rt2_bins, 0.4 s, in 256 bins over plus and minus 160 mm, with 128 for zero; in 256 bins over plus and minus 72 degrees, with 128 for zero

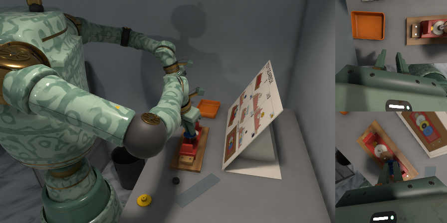R 494 -47 103, 26 22 -94, 64 -77 0, 12. L 509 195 127, 30 -11 -95, -61 -79 -11, 28. Base. Camera 350 -767 623, 8 86 -51, 99 -12 -6

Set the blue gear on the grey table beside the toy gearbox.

0 95 99 137 128 128 124 255 127 67 123 125 130 101 190 128 128 128
